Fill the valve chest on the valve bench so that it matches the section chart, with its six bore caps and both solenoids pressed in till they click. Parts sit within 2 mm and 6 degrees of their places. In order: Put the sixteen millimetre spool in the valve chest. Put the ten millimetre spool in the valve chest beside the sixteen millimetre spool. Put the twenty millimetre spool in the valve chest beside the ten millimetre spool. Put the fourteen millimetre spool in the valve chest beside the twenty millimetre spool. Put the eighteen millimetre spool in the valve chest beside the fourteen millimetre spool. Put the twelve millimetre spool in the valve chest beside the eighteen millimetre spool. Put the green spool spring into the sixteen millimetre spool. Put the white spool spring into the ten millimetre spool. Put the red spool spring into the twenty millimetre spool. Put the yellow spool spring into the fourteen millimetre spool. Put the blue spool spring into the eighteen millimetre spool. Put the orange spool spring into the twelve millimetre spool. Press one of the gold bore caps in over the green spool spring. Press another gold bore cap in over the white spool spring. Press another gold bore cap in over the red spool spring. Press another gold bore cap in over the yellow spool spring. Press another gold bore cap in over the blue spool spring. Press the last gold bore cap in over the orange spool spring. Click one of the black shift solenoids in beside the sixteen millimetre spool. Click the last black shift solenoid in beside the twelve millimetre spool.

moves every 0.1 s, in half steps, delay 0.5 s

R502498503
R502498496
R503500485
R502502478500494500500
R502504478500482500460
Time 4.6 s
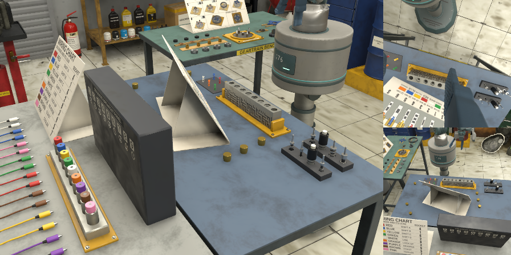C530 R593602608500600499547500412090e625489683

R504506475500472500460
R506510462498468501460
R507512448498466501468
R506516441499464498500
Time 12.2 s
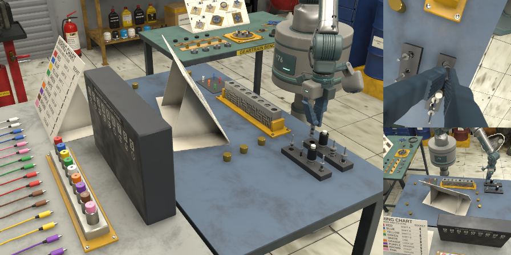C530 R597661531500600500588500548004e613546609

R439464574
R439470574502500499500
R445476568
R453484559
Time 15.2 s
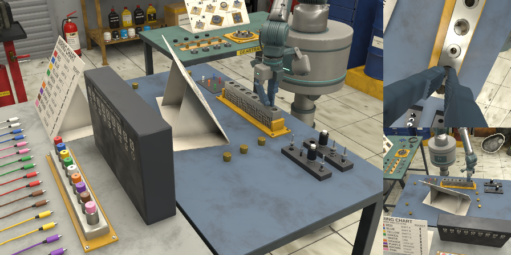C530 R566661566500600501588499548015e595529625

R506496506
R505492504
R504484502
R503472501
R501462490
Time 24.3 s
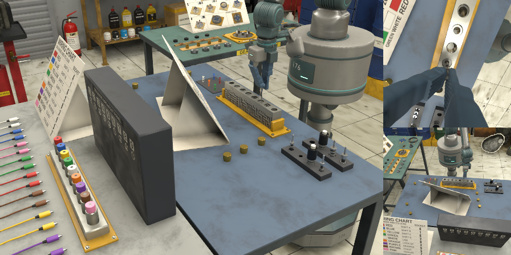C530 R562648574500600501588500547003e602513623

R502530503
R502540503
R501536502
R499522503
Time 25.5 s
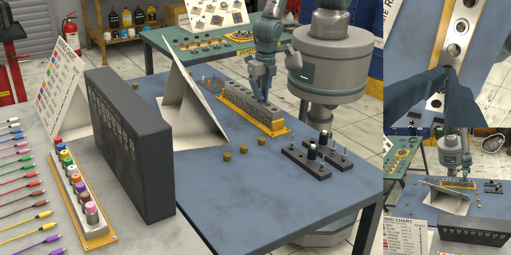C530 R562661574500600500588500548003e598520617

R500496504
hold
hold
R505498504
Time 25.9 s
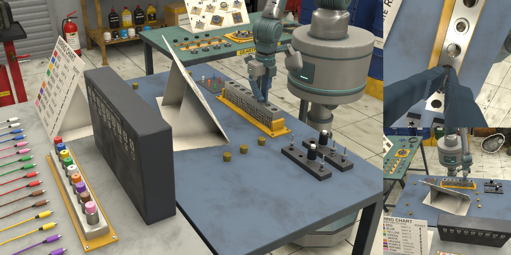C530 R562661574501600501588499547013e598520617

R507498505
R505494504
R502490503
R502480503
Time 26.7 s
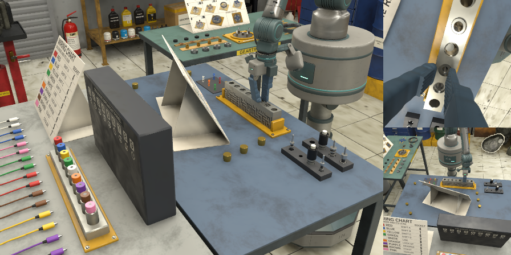C530 R562661575500600501588499548020e598520617

R542496444
R554500430
R560500420498498501500
R563500416
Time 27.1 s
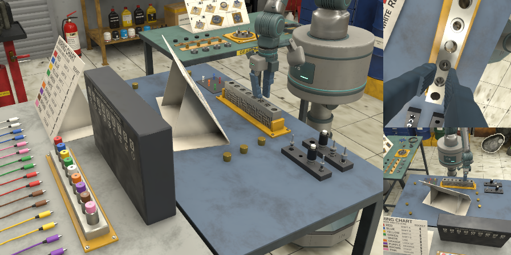C530 R564656573500600501588499548020e600517619

R563498416
R563498416
R563500416
R564500415
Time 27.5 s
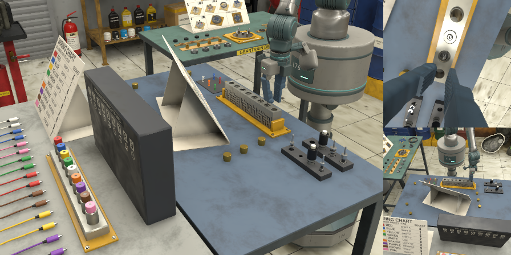C530 R573656561500600502588499547020e605519613

R564498415
R563498416497500499500
R561500417
R558502421
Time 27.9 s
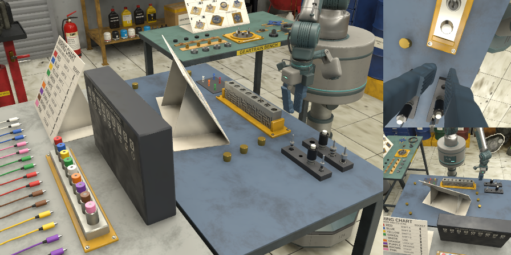C530 R586656542500600501588500548020e613524604

R554504430
R539508450
R522512474
R509508492
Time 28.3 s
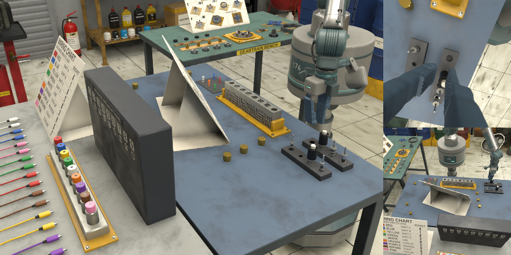C530 R598656526500600501588500548020e620531595

hold
hold
hold
R499508503
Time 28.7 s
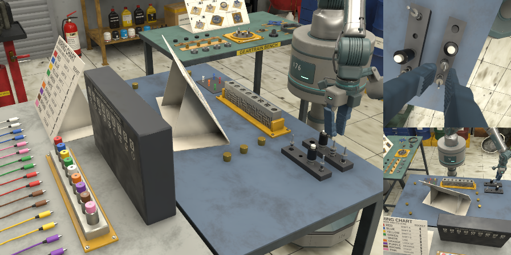C530 R609658510500600501588499548020e626540588

R498522501
R498536501
R499538503
R499528503
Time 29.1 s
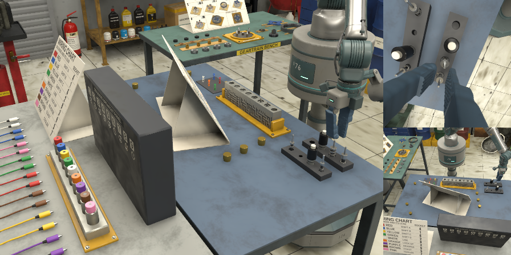C530 R610659509500600500588500548020e626541587

R499514503
R498504501
R498502501
hold
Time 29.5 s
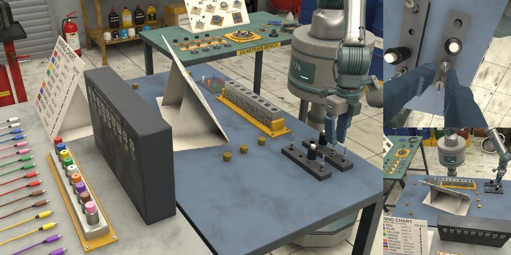C530 R610665509500600501588499548020e626545585

hold
R502496503498500501480
hold
hold
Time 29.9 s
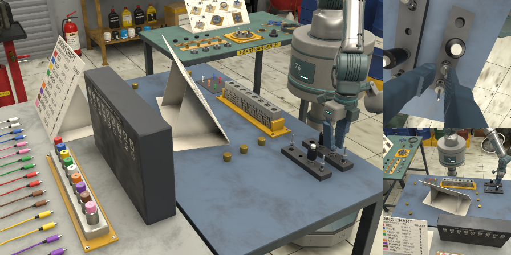C530 R609669509500600500588500548020e625547584

hold
hold
R499486503
R499476503
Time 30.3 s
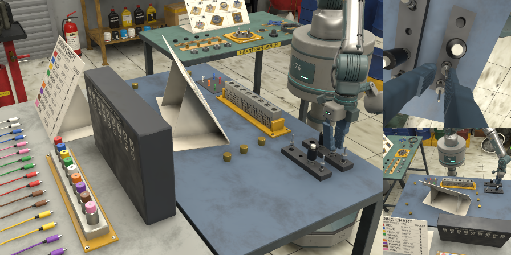C530 R609669509500600500588500548016e625547584

R502470503
R502470503
R501480502
hold
hold
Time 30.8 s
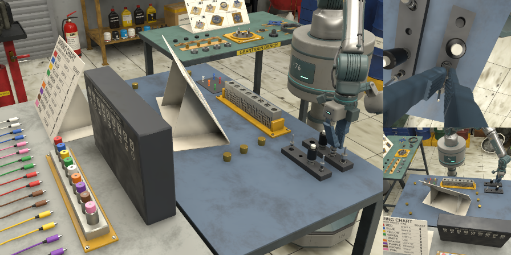C530 R609669509500600500588500548004e626547584

hold
R499482507
R497464511
R493440516
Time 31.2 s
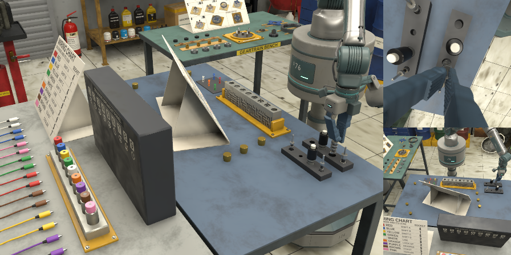C530 R609663509500600500588500548004e626544585

R489426520
R487432521
R488452523
R479472532
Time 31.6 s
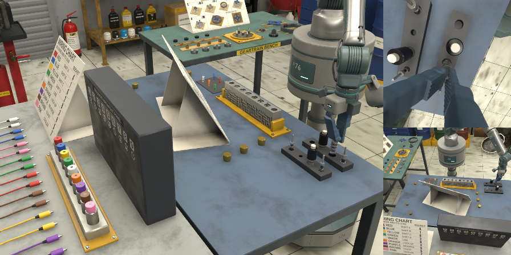C530 R609663509500600500588500548004e626543586

R468484548
R453488571502502499500
R444488587
R438490593
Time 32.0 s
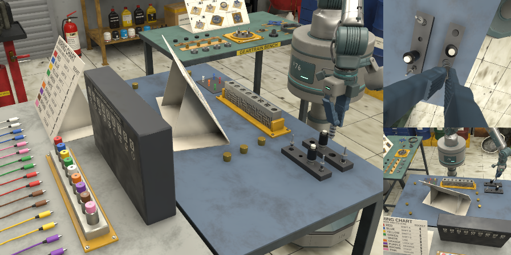C530 R607650513500600499588500548004e625534591

R439492595
R438492593
R438490593
R438492593
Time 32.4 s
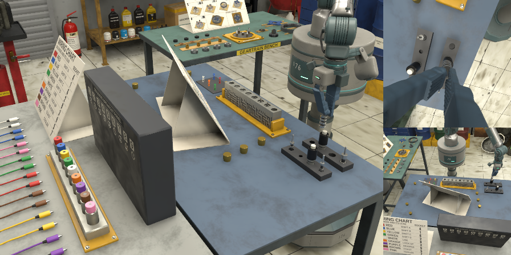C530 R600646522500600500588500548004e622527597

R438492593
R438492593
R440492592
R441494591
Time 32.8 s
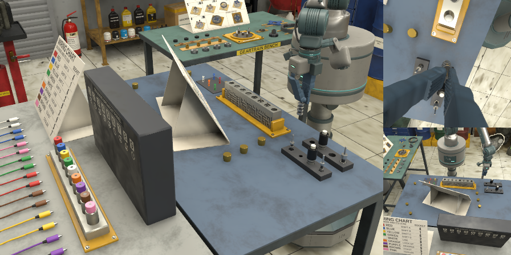C530 R588645539501600500588500547004e616519608

R443498585503500501500
R450502574
R462508558
R478514538
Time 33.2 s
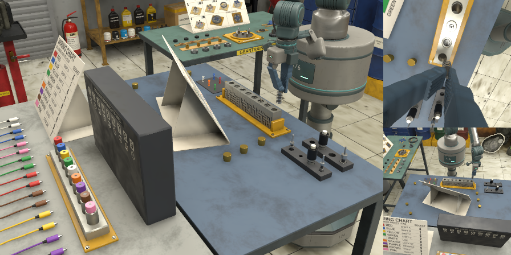C530 R573644560501600500588500548004e609513618

R490518519
R497512506
hold
hold
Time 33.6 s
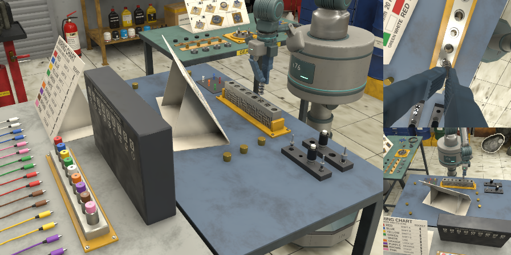C530 R561644578501600500588499548004e603510626

hold
R499510503
R499520503
R499524503
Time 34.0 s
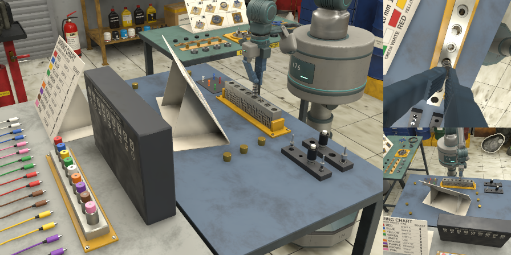C530 R557648583500600501588499547004e600512627

R501520502
R502530503
R502542503
R501538502
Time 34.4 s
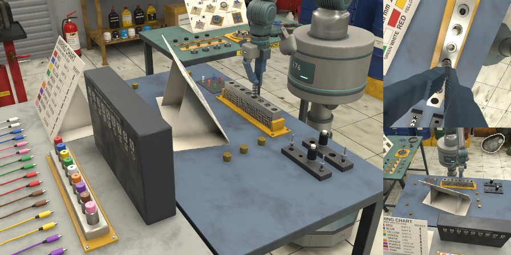C530 R557650583500600501588499547004e600512627

R501524502
R502508503
hold
hold
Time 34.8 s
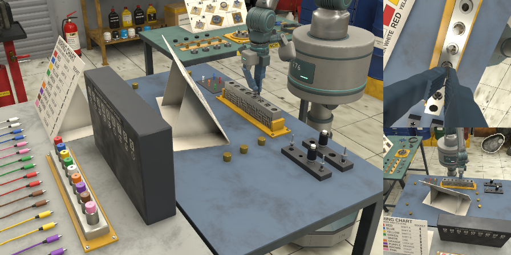C530 R557656583500600501588499547004e597515624

R501498502499500498514
hold
R501498502500500500500
hold
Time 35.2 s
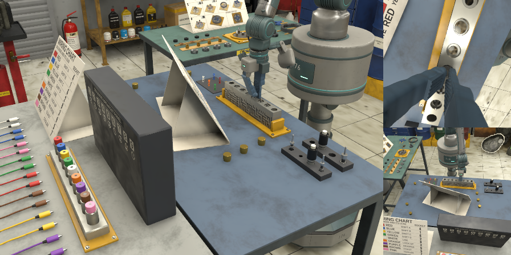C530 R557661583500600501588499547004e595519621

R502496503
R503496505
R506496506
R506494506
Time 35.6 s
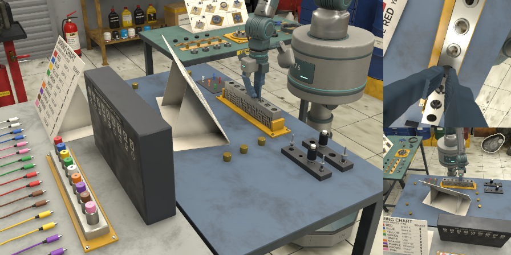C530 R557661583501600501588499548008e594519622

R504490502
R503482501
R502474499
R505474493
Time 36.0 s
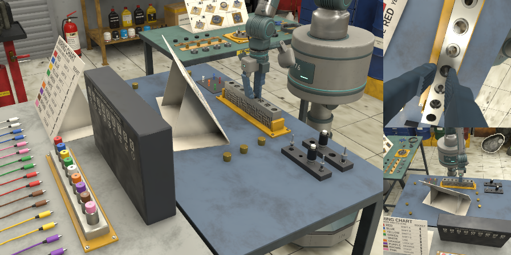C530 R557661583501600501588499548020e595519622

R509480483
R516490459
R522496437
R530500416
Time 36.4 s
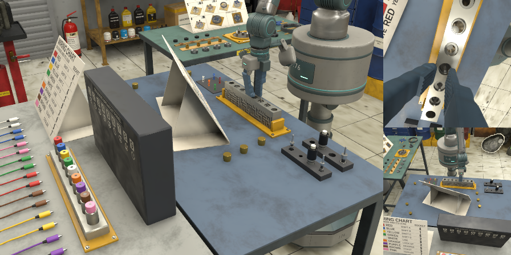C530 R558659583500600501588499548020e596518622

R533498405498500501500
R534498402
R534498402
R534500402
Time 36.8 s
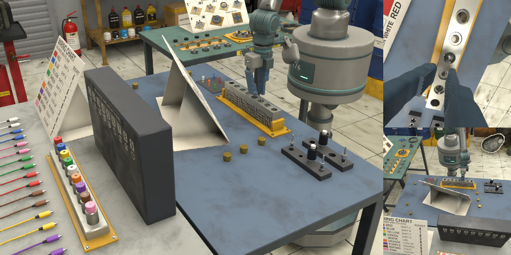C530 R560656576501600501588499548020e598516622

R535500400
R535500400
R534500402
R533502408
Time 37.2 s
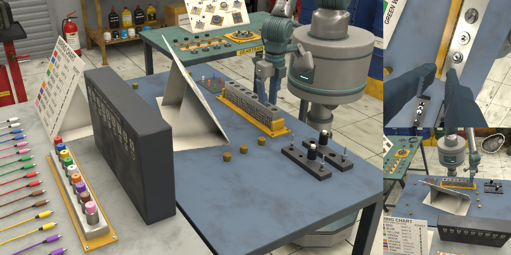C530 R567656556500600501588499548020e603522612

R529504417
R520508442
R511512471
R504508491
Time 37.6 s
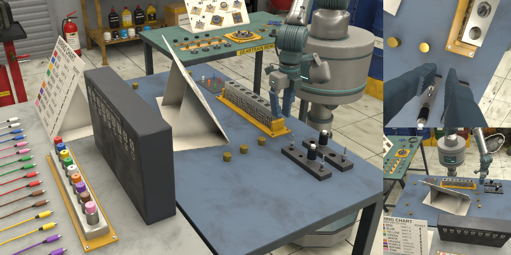C530 R575656534500600501588499547020e607530601

hold
hold
R502496503498500501500
hold
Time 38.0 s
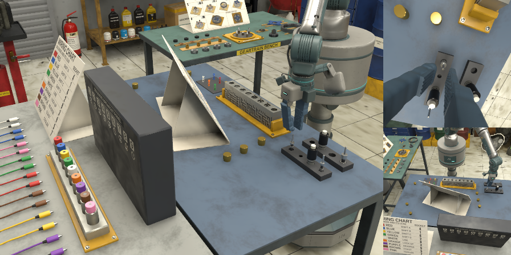C530 R580658519500600501588499548020e610541592

hold
R499508503
R497522502
R497536502
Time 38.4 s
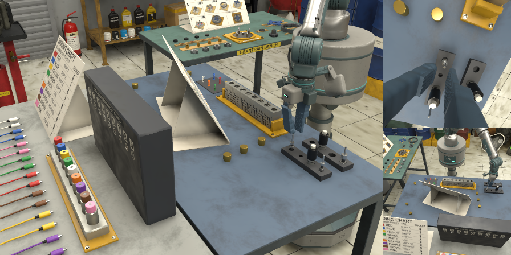C530 R580659518500600501588499548020e611542591

R499538503
R500530504
R499514503
R498504501
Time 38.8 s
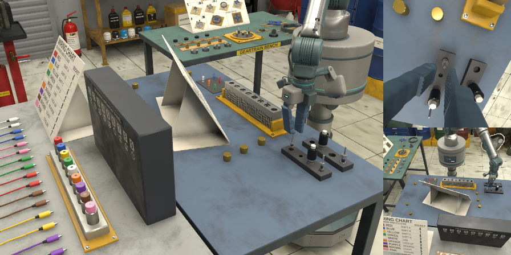C530 R580661518500600500588500548020e611542591

R498502501
hold
hold
R502496503500500500480
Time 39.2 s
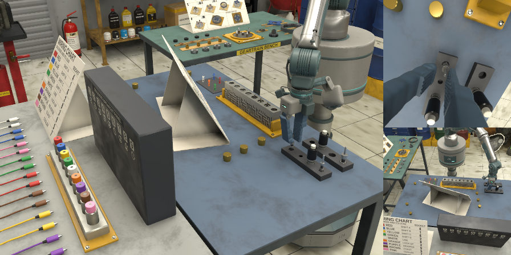C530 R580668518500600500588500548020e609547589

hold
hold
hold
hold
hold
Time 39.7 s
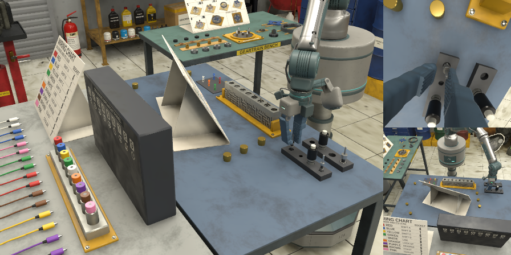C530 R579669518500600500588500548020e609548589

hold
R501486502
R499476503
R500470504
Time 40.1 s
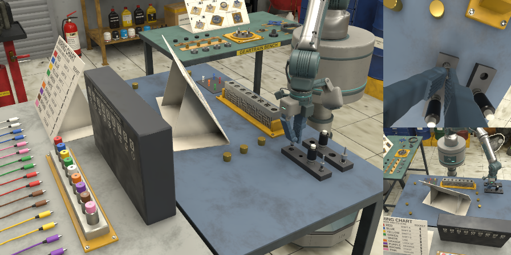C530 R579669518500600500588500548003e609548589

R500472504
R501480502
hold
hold
hold
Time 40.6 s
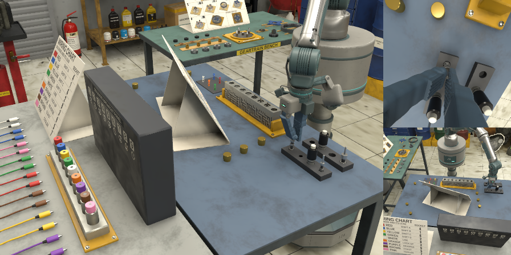C530 R579666518500600500588500548003e609547589

R497490515
R491482533
R481468559
R472456580
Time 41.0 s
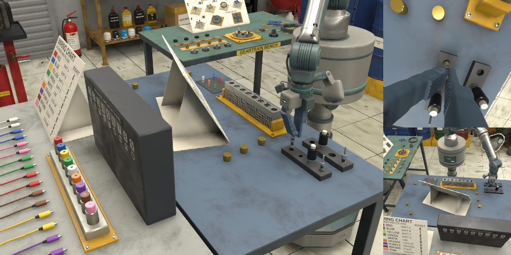C530 R579664518500600500588500548003e610545590

R468450594
R467450599
R467452599
R465456600
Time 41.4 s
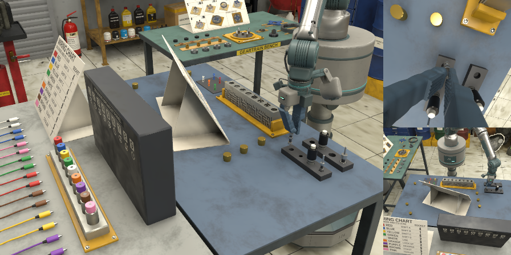C530 R578662520500600500588500548003e609542592

R465462605
R464470606502500499500
R463480609
R463488609
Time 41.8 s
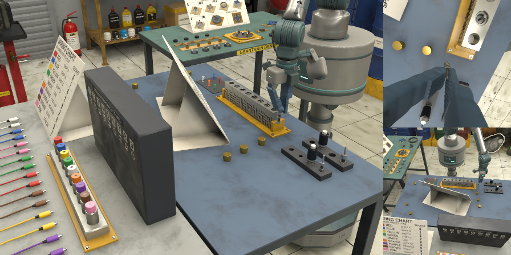C530 R571652541500600499588500548003e607528603

R464494603
R467496595
R473500582
R478504566
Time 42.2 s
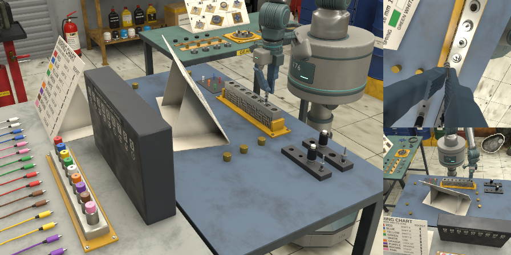C530 R563646563500600499588500548003e604516617

R487512542
R494516522
R498512508
hold
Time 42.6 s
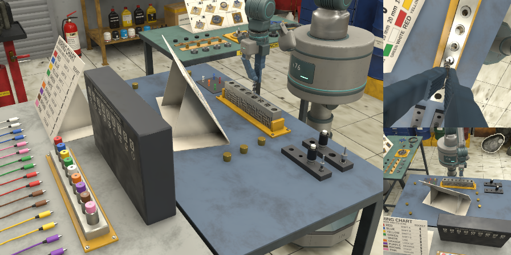C530 R555645583500600500588500548003e601511628

hold
hold
hold
hold
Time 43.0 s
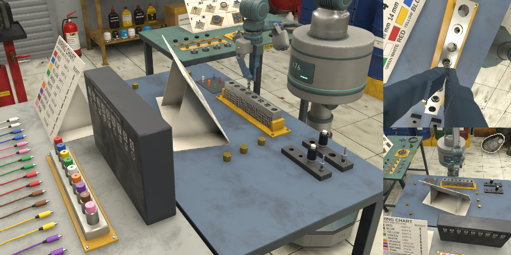C530 R552648591500600500588500548003e598510632

R503498501
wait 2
R501498502
hold
R501500502
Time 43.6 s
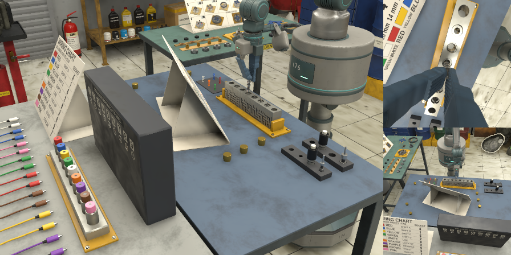C530 R552648591500600500588500548003e597511631

R501508502
R502518503502500499500
R501520502
R501522502
R501530502
R502540503
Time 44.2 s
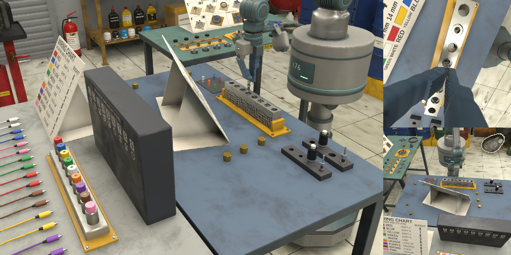C530 R552649591500600500588500548003e597511631

R501536502
R501524502
R502510503
hold
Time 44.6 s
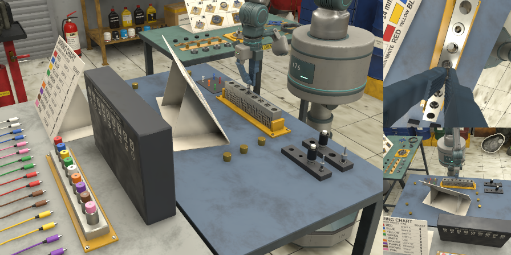C530 R552653591501600501588499548003e595514629

hold
hold
R501498502500500500514
hold
